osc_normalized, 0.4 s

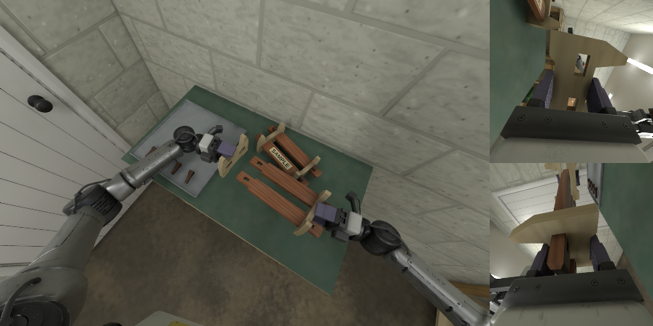R 373 -158 158, 16 99 -1, -1 -1 -100, 55. L 492 134 152, -12 -99 -1, 2 -1 100, 55. Base. Head 15 64. Camera 220 16 702, 42 11 -90, 25 -97 0

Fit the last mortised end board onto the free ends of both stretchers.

[0.000, 0.000, 0.000, 0.000, 0.000, 0.000, 0.03, -0.080, -0.162, 0.007, -0.023, -0.018, -0.019, 0.03, 0.000, 0.000, 0.000, 0.000, 0.000]
